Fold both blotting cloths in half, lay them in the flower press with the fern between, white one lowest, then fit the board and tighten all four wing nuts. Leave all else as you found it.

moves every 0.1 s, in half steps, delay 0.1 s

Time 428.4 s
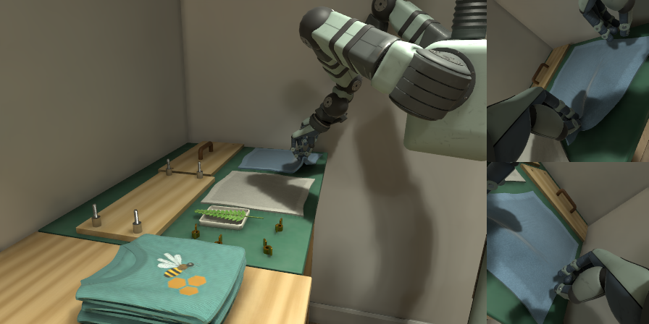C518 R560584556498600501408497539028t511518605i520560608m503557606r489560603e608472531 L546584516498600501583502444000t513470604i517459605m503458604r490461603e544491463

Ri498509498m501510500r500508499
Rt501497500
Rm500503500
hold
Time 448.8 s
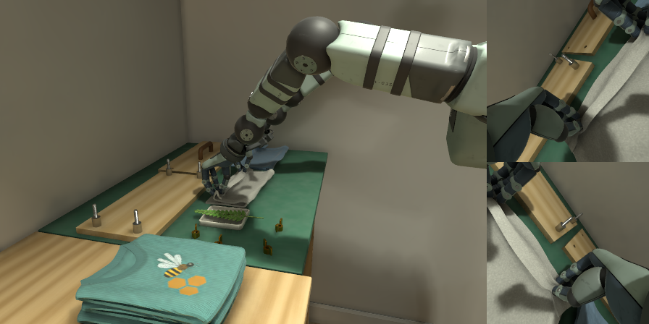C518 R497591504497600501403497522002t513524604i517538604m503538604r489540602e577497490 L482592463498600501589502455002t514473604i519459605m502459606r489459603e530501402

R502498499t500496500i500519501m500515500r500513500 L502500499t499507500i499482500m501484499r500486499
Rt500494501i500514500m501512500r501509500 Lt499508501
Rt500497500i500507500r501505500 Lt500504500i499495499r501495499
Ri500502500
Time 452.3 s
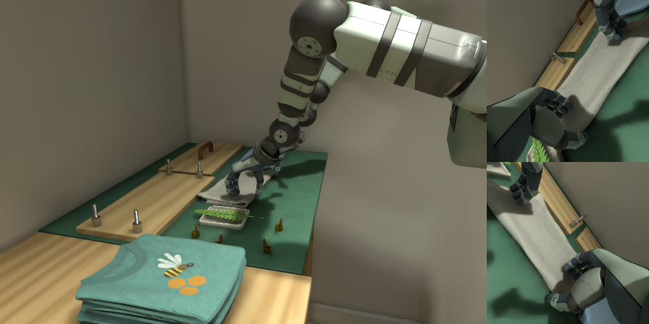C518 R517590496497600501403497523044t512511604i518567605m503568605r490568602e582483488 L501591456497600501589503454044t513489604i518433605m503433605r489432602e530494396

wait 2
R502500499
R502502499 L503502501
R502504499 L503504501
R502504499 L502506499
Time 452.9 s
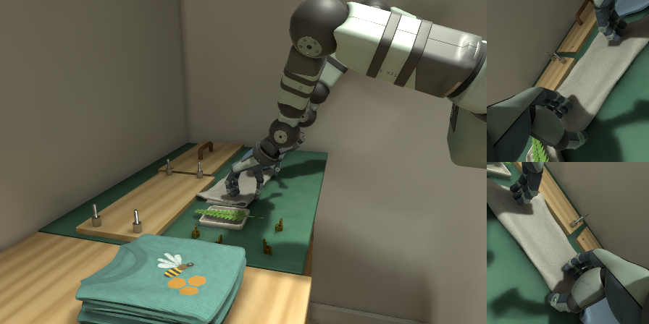C518 R517591496497600501403497523044t512511604i518567605m503568605r490568602e582484488 L501591456497600502589503454044t513489604i518433605m503433605r489432602e530494396

R502504499 L502504499
R502504499 L502504499
R502504499t500504500i500497500m500497500r500496500 L502504499t500496500i500503500m500503500r500504500
Rt500506500i500495500m500495500r500495500 Lt500494500i500505500m500505500r500505500
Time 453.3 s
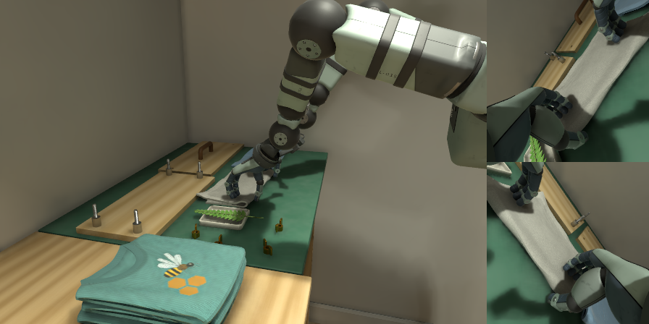C518 R517592496497600501403497523043t512511604i518567605m503567605r490567602e582485488 L501593456497600502589503454043t513489604i518433605m503433605r489433602e530495396

Rr500495500 Lr500505500
Rt500505500i500495500m500496500r500495500 Lt500496500i500504500m500505500r500505500
Ri500495500m500496500r500494500 Lt500496500i500504500m500505500r500505500
Rt500503500m500496500r500494500 Li500504500m500505500r500505500
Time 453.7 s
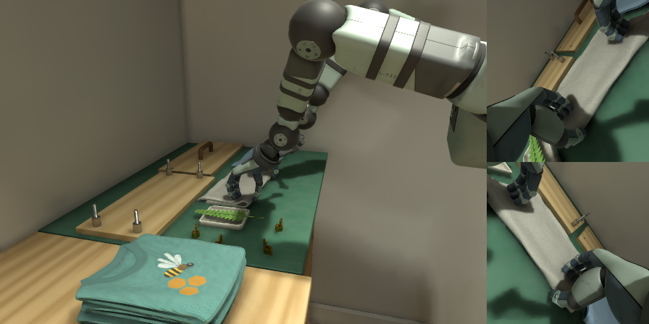C518 R517592496497600501403497523030t513518604i518560605m503561605r490559602e582485488 L501593456497600502589503454030t513482604i517439605m503440605r489440602e530495397

Rt500503500i500496500m500496500r500494500 Lt500497500i500504500m500505500r500505500
Rt500503500i500495500m500496500r500494500 L502502499t500497500i500504500m500505500r500505500
Rt500503500m500496500r500494500 L502504499t500497500i500504500m500505500r500505500
Rt500503500i500495500m500496500r500494500 L504506499t500496500i500504500m500505500r500506500
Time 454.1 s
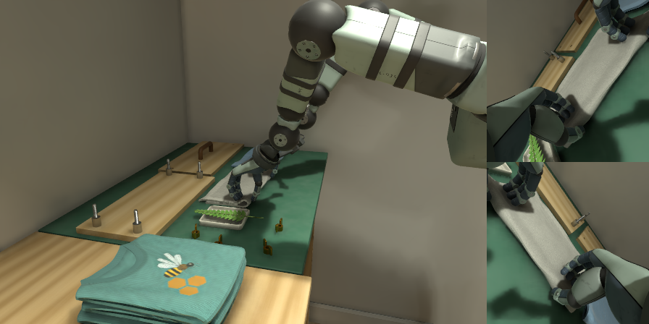C518 R517592496497600501403497523023t513521604i518555605m503557605r490553603e582485488 L501593456497600502589503455024t513480604i517443605m503444605r489445602e530495397

Rt500503500i500495500m500496500r500494500 Lt500496500i500504500m500505500r500506500
Rt500504500i500495500m500496500r500494500 L504504499t500496500i500505500m500506500r500506500
R502502499t500504500i500495500m500496500r500494500 Lt500496500i500505500m500506499r500506500
R502504499t500504500i500495500m500496500r500494499 Lt500496500i500506500m500501499r500506499
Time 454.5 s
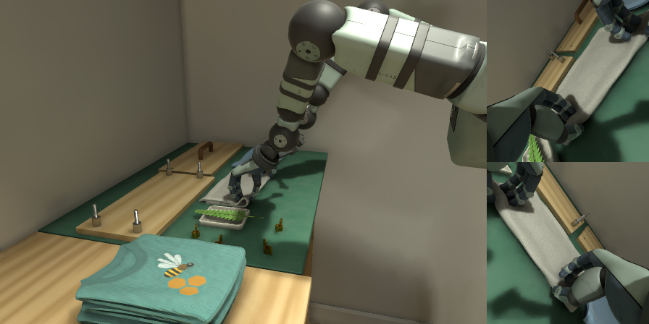C518 R517592496497600501403497523014t513524604i518550605m503552605r490546603e581485488 L501593457496600502589504455017t513476604i517446606m503446606r489452603e530496397

R502504499t500504500i500495500m500496500r500494499 L505506496t499495500i500506500r500506499
R502504499t500504500i500494500m500495500r500494500 Lt499495500i500507499r500506499
R502506499t500504500i500494499m500495500 Lt499494500i500504499r500506500
R502506499t500505500i500493498m500495500 Lt499494500r500506500
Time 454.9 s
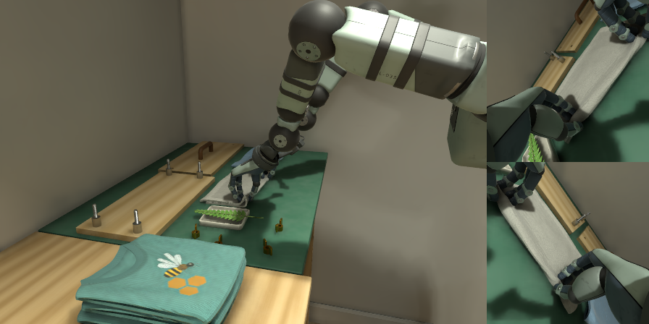C518 R517593496497600501403497523007t513527605i518545606m503547605r490539603e581486488 L501593456496600502589504455013t513473605i518448607m503446605r489458603e530496397

Rt500506500i500493498m500495500 Lt499493499i500503499
R504506499t500503500i500498500m500494500 Lt499492499r501503499
Rt500503499m500494500 Lt499495499i500505499r501497499
Rt499505498i499498499m500495499 Lt500490496i500509497m500503499r501495499
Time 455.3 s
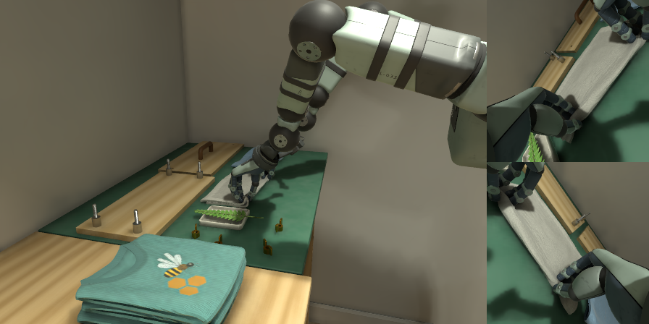C518 R517593496497600501403496523005t513526606i518543606m503544607r490538603e581486488 L501593456497600502589504455011t513470606i518447606m503446605r489459603e530496397

Rt500514497i499494498m500496498 Lt501483493i500513496m500505498
Rt501520494i499491496m501495496 Lt501481492i499514495m501506498
Rt502525492i499489495m501494496
Ri499488495
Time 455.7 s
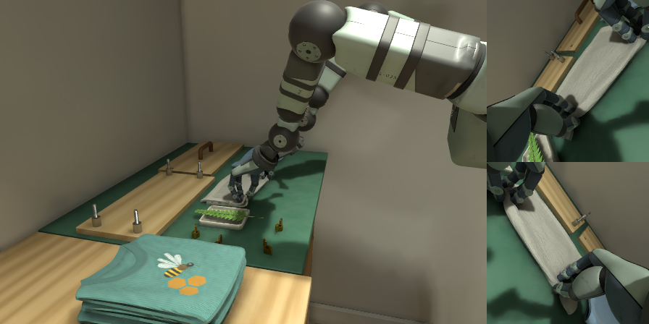C518 R517593496497600501403497523002t513528606i518544606m504542605r490538603e581486488 L501593456496600502589504455005t514465604i518448606m504447605r490455602e530496397

hold
hold
R500480500 L503480497
R497452503 L501452497
R494420506t500522491i497487494 L494420500499500498500
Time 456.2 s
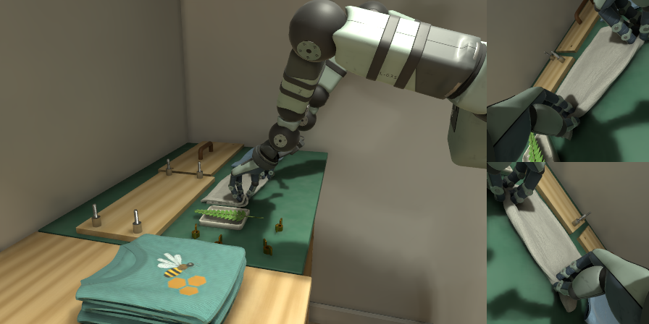C518 R517591496497600501403497523000t514529606i520543606m504542605r490538603e583483488 L501591456497600502589503454004t514465604i517449606m504447605r490455602e531492396

R491398505m500494497 L492400501
R489388506 L490390501
R491390503i494489495 L489390499
R502396493499502498500 L497394491e521452468
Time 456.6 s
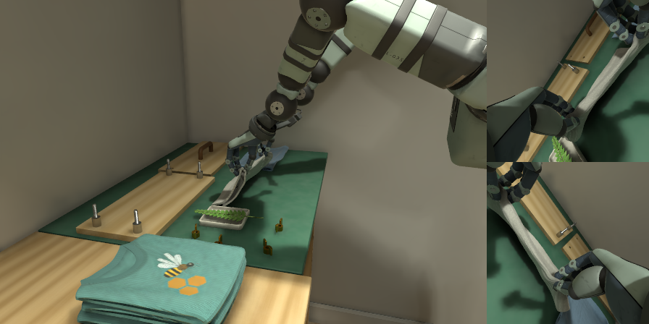C518 R514570497497600501403497523000t514530605i523542605m503542605r490538603e591470485 L499570457498600502589503454004t514465604i517449606m504447605r490455602e535479390

R518404477500504500500 L509402476498504501500
R541426453500508500500i495488495 L531426452498508501500
R560448434500510500500i496487495 L550448433500510500500
R572464426500512500500 L558464426500510500500
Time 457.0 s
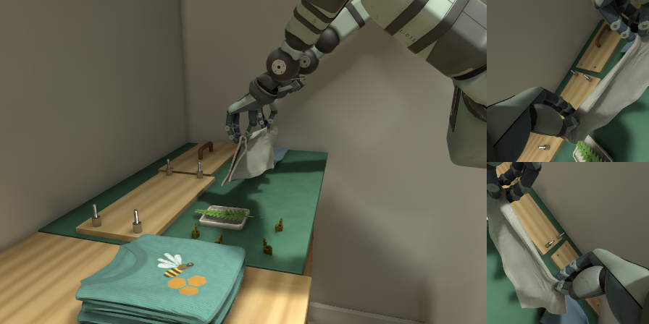C518 R519552490498600501404497527000t512530605i517544606m503542605r490538603e602458477 L502552450498600501587502451004t514465604i517449606m504447605r490455602e540470377

R571474428500512500500t502522492i499486494e549466471 L557474431499510498500
R559484443500508500500e539478496 L547482445499508498500
R540488462499506498500e525486506 L532488464498506501500
R522494482 L517494482
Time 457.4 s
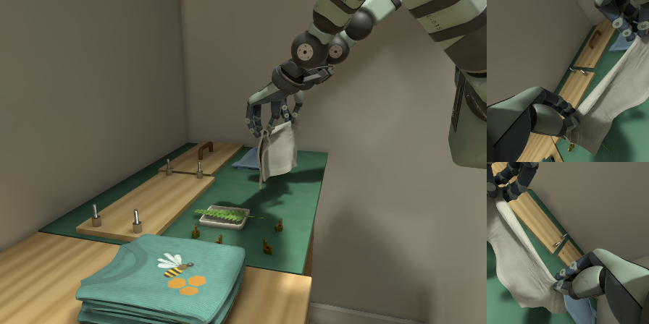C518 R533546476497600501406497533000t515529606i521542605m503541605r490538603e611452473 L513546437498600502584502445004t514465604i517449606m504448605r490455602e544467363

hold
hold
hold
hold
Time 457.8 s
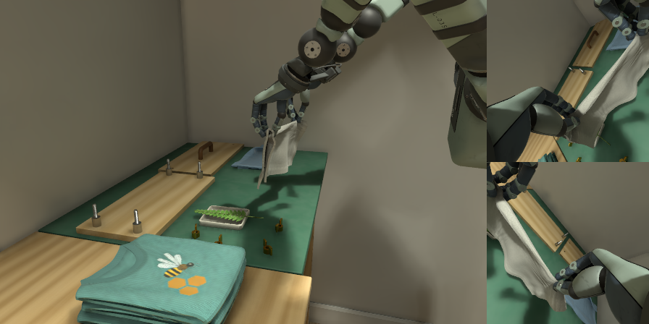C518 R534546475498600501406498534000t515529606i521542605m503541605r490538603e612451473 L514546436498600501583502444004t514465604i517449606m504448605r490455602e545466362

R504498501
hold
hold
hold
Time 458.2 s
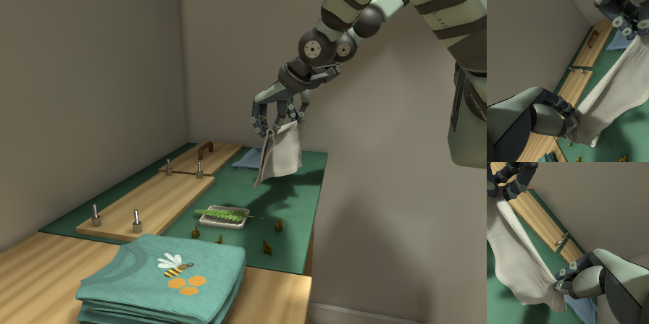C518 R534546475498600501406498534000t515529606i521542605m503541605r490538603e612451473 L514546436498600501583502444004t514465604i517449606m504448605r490455602e545466362

hold
hold
hold
hold
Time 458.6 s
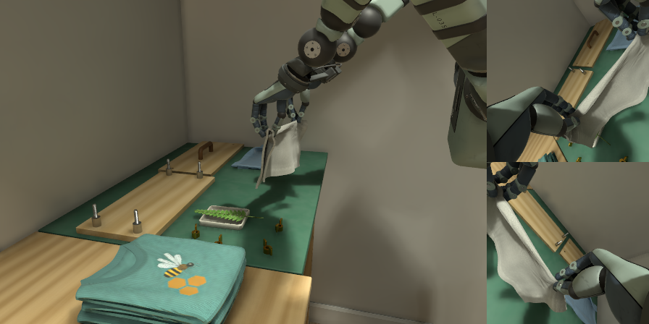C518 R534546475498600501406498534000t515529606i521542605m503541605r490538603e612451473 L514546436498600501583502444004t514465604i517449606m504448605r490455602e545466362

hold
hold
hold
hold
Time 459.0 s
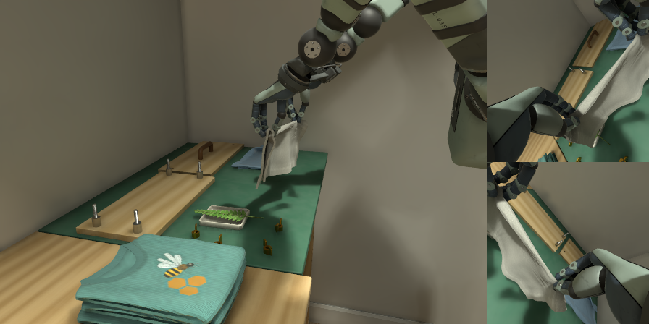C518 R534546475498600501406498534000t515529606i521542605m503541605r490538603e612451473 L514546436498600501583502444004t514465604i517449606m504448605r490455602e545466362

hold
hold
hold
hold
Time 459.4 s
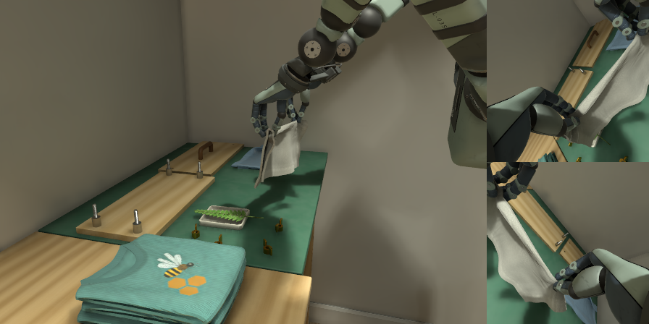C518 R534546475498600501406498534000t515529606i521542605m503541605r490538603e612451473 L514546436498600501583502444004t514465604i517449606m504448605r490455602e545466362

hold
hold
B502500501
B509501505
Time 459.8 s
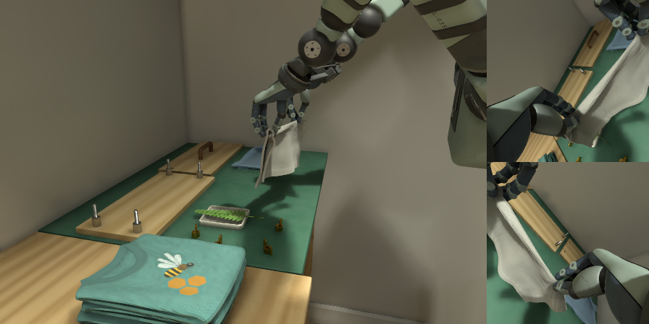C518 R534546475498600501406498534000t515529606i521542605m503541605r490538603e612451473 L514546436498600501583502444004t514465604i517449606m504448605r490455602e545466362

B520502512
B531503518
B540504523
B547505526
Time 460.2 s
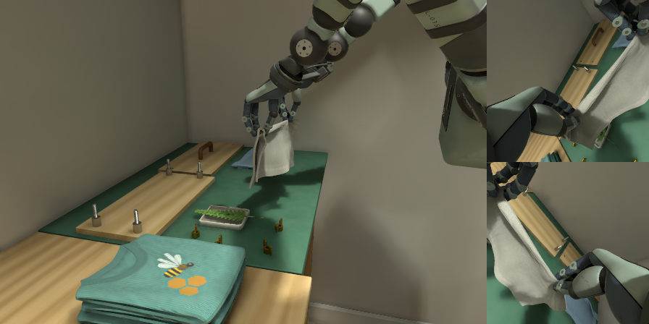C518 R520546474498600501405498530000t515529606i521542605m503541605r490538603e597452476 L502546434498600501586502449004t514465604i517449606m504448605r490455602e536466362

B551505529
B551505529
B549505529
B545505526
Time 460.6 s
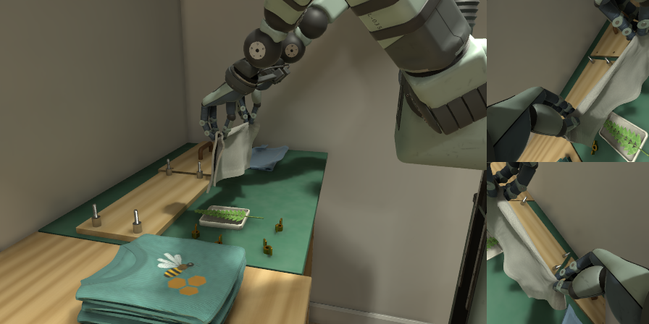C518 R497546472498600501403498522000t515529606i521542605m503541605r490538603e572451480 L483546431498600501589502455004t514465604i517449606m504448605r490455602e521466361

B539504522
B530503517
B519502512
B508500505
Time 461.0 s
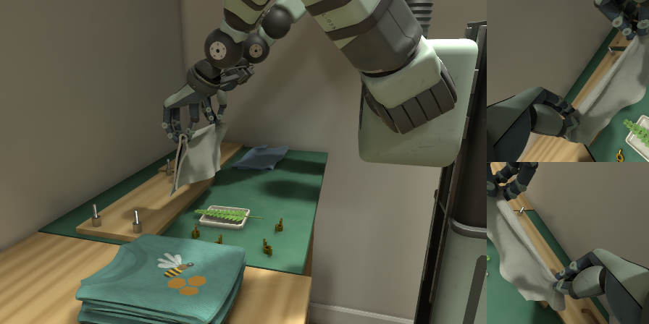C518 R479546469498600501401498516000t515529606i521542605m503541605r490538603e556451481 L467546426498600501592502461004t513465604i517449606m504448605r490455602e511466359

hold
hold
hold
L496502501
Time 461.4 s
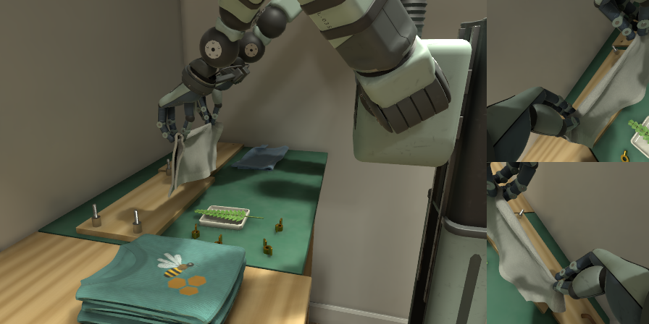C518 R480545468498600501401497516000t515529606i521542605m503541605r490538603e556451481 L468545426498600501592503461004t513465604i517449606m504448605r490455602e511466360

hold
hold
hold
hold
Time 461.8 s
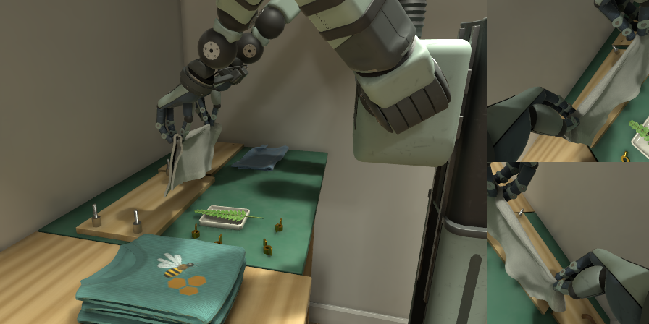C518 R479546468498600501401498516000t515529606i521542605m503541605r490538603e556451481 L467546426498600501592502461004t513465604i517449606m504448605r490455602e511466360

hold
hold
hold
hold
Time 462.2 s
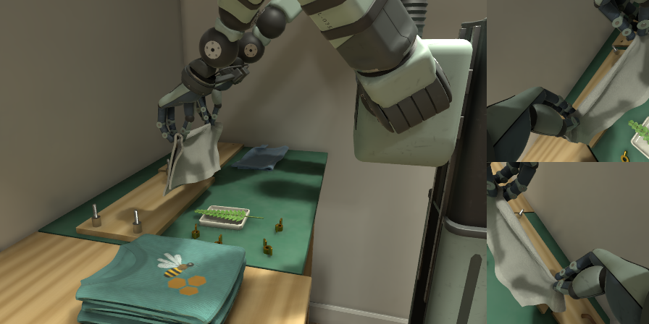C518 R479546468498600501401498516000t515529606i521542605m503541605r490538603e556451481 L467546426498600501592502461004t513465604i517449606m504448605r490455602e511466360

hold
hold
hold
hold
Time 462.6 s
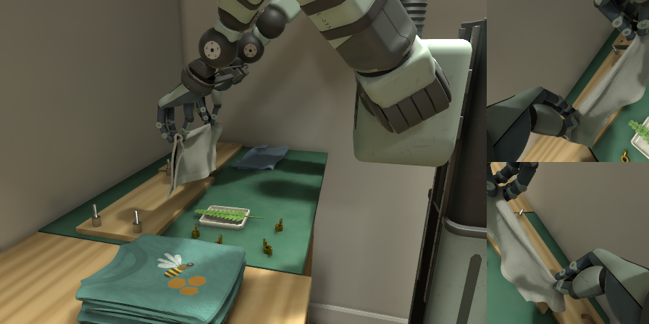C518 R479546468498600501401498516000t515529606i521542605m503541605r490538603e556451481 L467546426498600501592502461004t513465604i517449606m504448605r490455602e511466360

hold
hold
R502522499 L502520499
R500546500 L500544500
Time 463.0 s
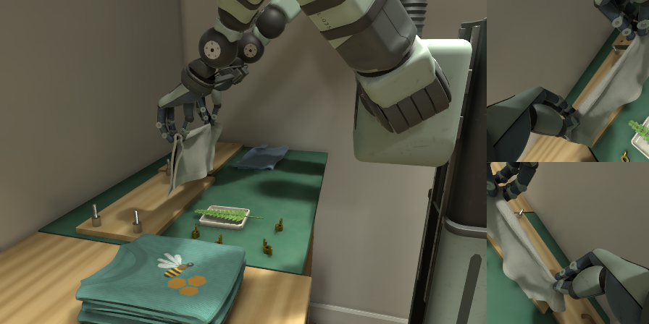C518 R479546468498600501401498516000t515529606i521542605m503541605r490538603e554452481 L467546426498600501592502461004t513465604i517449606m504448605r490455602e510467360

R492564501501500502500 L492566501501500502500
R480572504499498504500e437542508 L480572502501500504500
R465566509499498504500e430550525 L463566508501500504500
R449554517501500504500e435552521 L449554517503500503500
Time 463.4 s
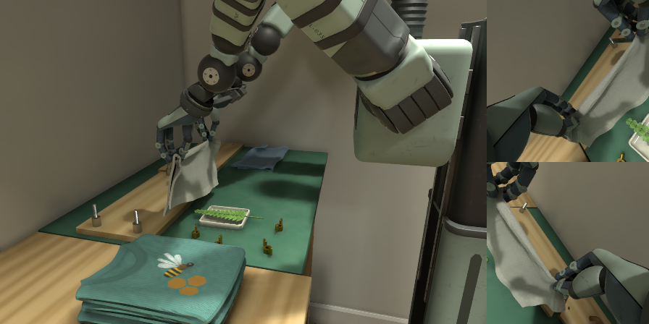C518 R476560468496600500401496515000t515529606i521542605m503541605r490538603e542460482 L464560426497600501592504461004t513465604i517449606m504447605r490455602e502474364

R440542522502500506500 L439542520504500505500
R435536521502500506500 L434534522502500506500
R433534520500500506500 L434532522502500506500
R434536522500500506500 L434536522502500506500
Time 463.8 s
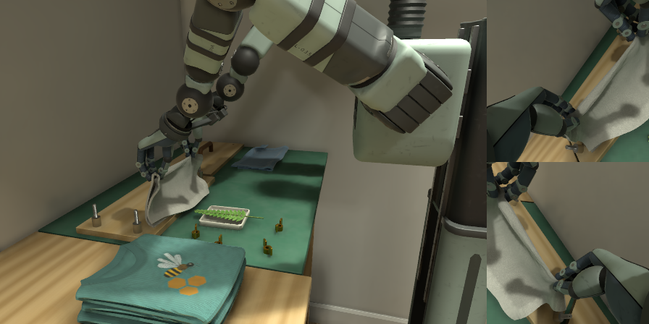C518 R462570472493600501401493515000t515529606i521542605m503541605r490538603e531471484 L450570430494600502592507461004t513465604i517449606m504447605r490455602e496482369

R436540523502500506500 L435540521504500505500
R439544520502500506500 L437542521504500507500
R440548517501500508500 L439546520502500508500
R442546517501500508500 L443546519502500508500e476560531
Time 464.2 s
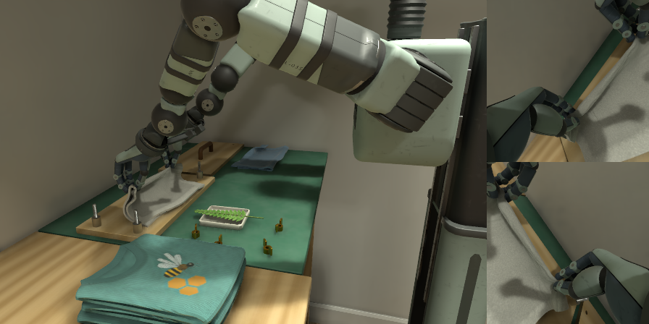C518 R447579477489599502402489516000t515529606i521542605m503541605r490538603e523484485 L435579434490599504592511462004t513465604i517449606m504447605r490455602e490492376

R453538516500500506500 L453538518504500505500
R466528511i495488495 L466526511504500505500t501485494
R485514505501498504500t499515494i496493497m500500499r499505500 L483512506t501492496i500508497m500502499r500497500
R499502503t498502498i497505500m500509500r499512501 Lt500505500i500500499m500498500r500491500
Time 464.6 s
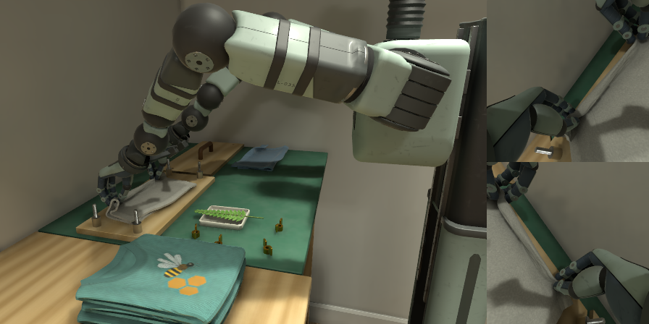C518 R437588479486599502402486516000t515529606i522542605m503541605r490538603e519494486 L426587437487599506591514462004t513465604i517449606m504447605r490455602e488500380

R503496501501500502500t498493499i498515501m500516500r499518500 Lt499513500i500494499m499495500r500489500
Rt499491499i499517501m500515500r500512500 Lt499514501i500493500r500491500
Ri499516499r501508499 Lt499513501i500493500r500494500
Rt500495500i499506498m500503500r501505499 Lt500506500i500497500
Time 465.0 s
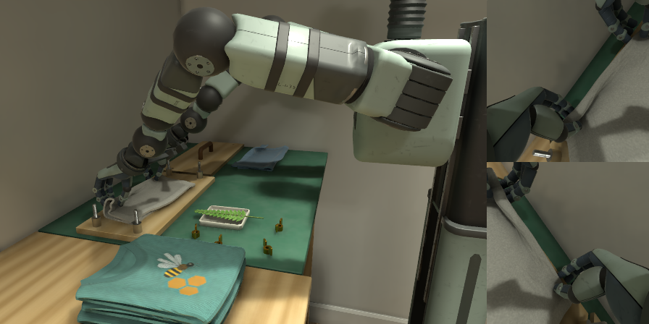C518 R437587480485599503402485515020t512523605i519555607m503557605r489554603e519494486 L425587437486599506591515462021t512477604i518443605m503443605r490444602e488500380

Rt500499500i499501499 L503498501t500501500
R504496501 L503494501t501500500m500499500r500499500
R506480500499500498500t500499500i500501500m500501500r500502500 L504480501499500498500i500499500m500498500r500498500
R506460500 L506460500t500502500i500498500m500497500r500498500
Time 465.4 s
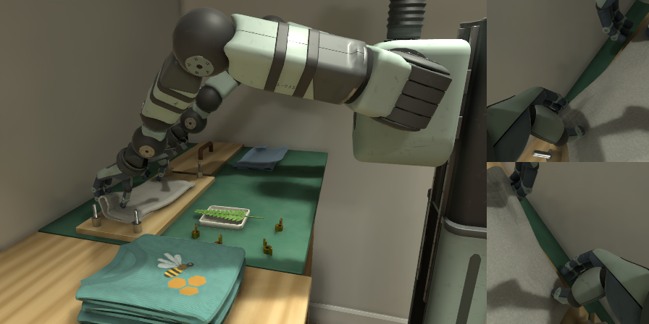C518 R438587479485599503402485515025t512521604i518558605m503558605r490558602e519492486 L425587437486599506591515462026t513480604i518442605m503442605r489441602e488499380

R508438499499500496500t500496500i500503500m500504500r500504500 L510438499497500497500t500503500i500497500m500497500r500496500
R510428499498500494500t500498500i500501500m500502500r500502500 L512428498496500495500t500502500i500498500r500498500
R508436499498500494500t500496500i500503500m500504500r500504500 L510436499498500494500t500503500i500497500m500497500r500497500
R508456499 L506456500499500496500
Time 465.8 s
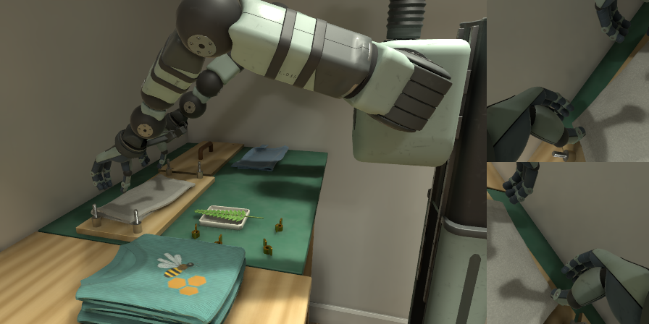C518 R439574479488599502402488515030t512518604i518561605m503561605r490561602e523483486 L427574437489599504592512462031t513483604i518439605m503439605r489438602e491490378

R504478499499500498500 L502478499
Ri500501500
L503498501
hold
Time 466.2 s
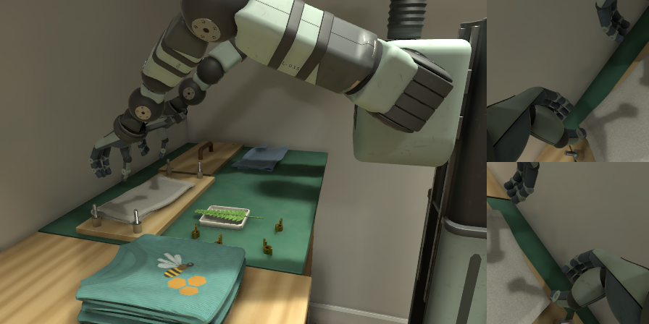C518 R439570479490599501402490515035t512516604i518563605m503563605r489564602e524481486 L427570437491599504592510462035t513484604i518437605m503437605r489436602e492488378

hold
hold
L502498499t500501500i500499500m501501500
Lt500506501i499492501m501508497r500505498
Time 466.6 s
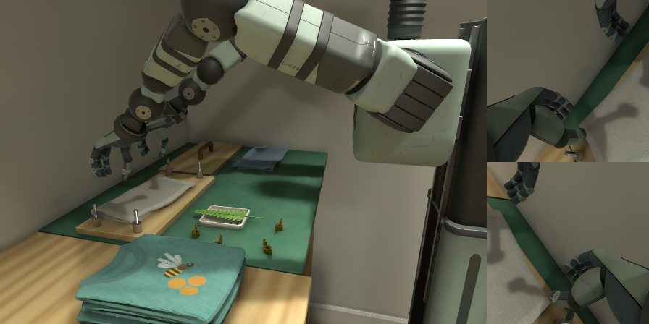C518 R439570479490599501402490515035t512515604i518563605m503563605r489564602e524481486 L427570437490599504592510462035t513485604i518437605m503437605r489436602e492488378

R503498501 Lt500515501i497483501m501521483r501517489
Lt500522499i496479499m501525466r502530470
Lt500520498i496482497m501518465r502524462
Lm501506478r501512469
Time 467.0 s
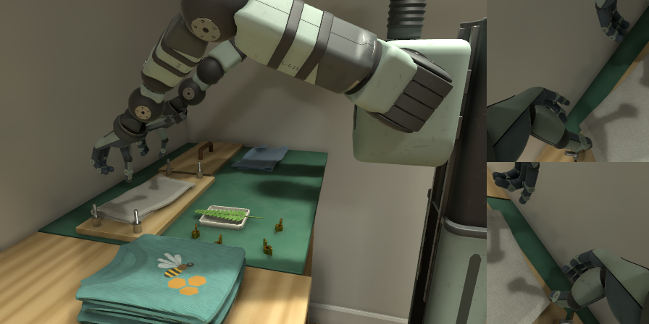C518 R439570479490599501402490515035t512515604i518563605m503563605r489564602e524481486 L427570437490599504592510462053t512505605i514415605m505463574r491465575e492488378

Lm501500490r501502484
Lm500500495r500499492
Lr500500496
Lr500499497
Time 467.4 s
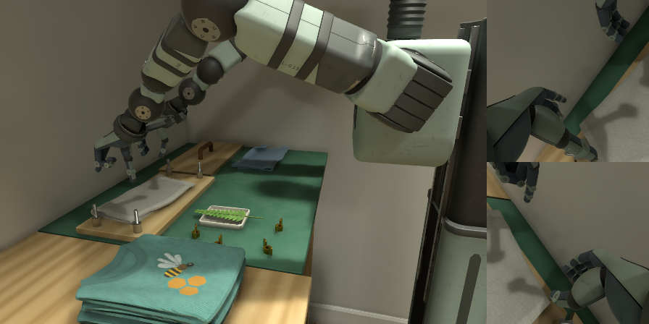C518 R439570479490599501402490515035t512515604i518563605m503563605r489564602e524481486 L427570437490599504592510462061t512510603i513411604m505463563r492467557e492488378

hold
Lr500500499
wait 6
R509498503 L518498498500508500500t500499501i500502501
R515496508 L537498496499518498500i500504502
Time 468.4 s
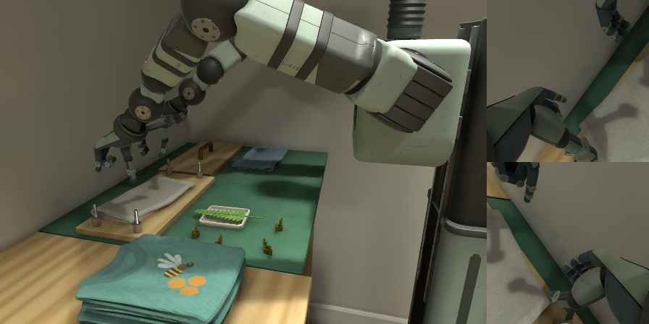C518 R439570479490599501402490515035t512515604i518563605m503563605r489564602e525481486 L428570437491599504591510460060t512510603i513411604m505464563r492466555e492488377

R523494511 L554496493497528499500t501500500i500505502
R528494514499500498500 L566496491497534499500t500496501i500509502m500500499
R530496513 L572496489497536499500t500499500i500502500m501500500e513494449
R530496513 L572496489499536496500t500496501i500503500e512498452
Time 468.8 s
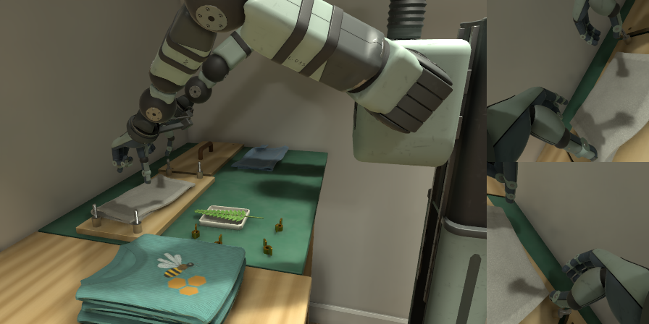C518 R444569482491600501402490515035t512515604i518563605m503563605r489564602e527477488 L441570435493600505579509440053t513507604i513419606m505464562r492466555e495485367

R528496516501500497500 L571496491499536496500t500494500i500502499e513496456
R528494516 L571498491497536499500t500495501i500502500e513496462
R530496515499500498500 L571498491497536499500t500490501i500508501m500500498r500500499e514498466
R530496515 L571498491497536497500t500499500i500502500m499500500r500499500e513498468
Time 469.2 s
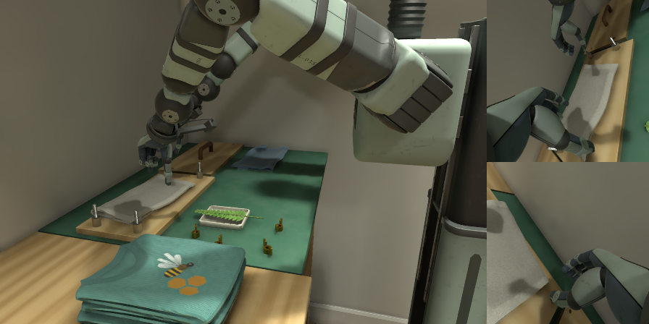C518 R451569485492600501401492515035t512515604i518563605m503563605r489564602e530473491 L458569433496600505558506419043t513499605i513424606m506464562r492466555e498484358

R530496515 L571496491497536499500t500497500i500504500r500500501
R528494514499500498500 L571498491497536499500t500497499i500502499m500500501r500500501
R528496514 L573498491497536499500t500493500i500503500
R528496516 L571498491497536499500t500496500i500504500
